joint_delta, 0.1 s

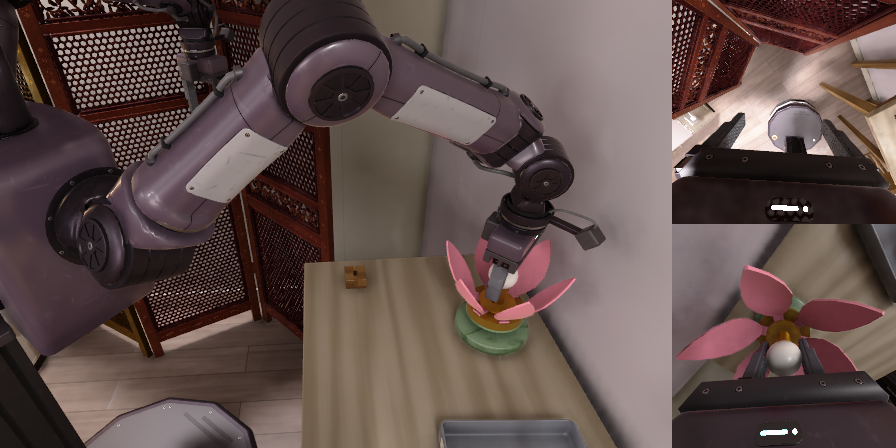R joints -24 141 -17 86 -38 52 -152, 451 -542 101, 0 7 -100, -100 4 0, 41. L joints 150 22 -131 95 -75 52 150, 480 147 236, 0 0 -100, 0 -100 0, 110. Torso joints 545. Base. Camera -110 -655 577, 65 51 -57, 60 -80 -3

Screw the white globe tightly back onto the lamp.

R519453542499422457702494 L500499500499500501500500 B500500500
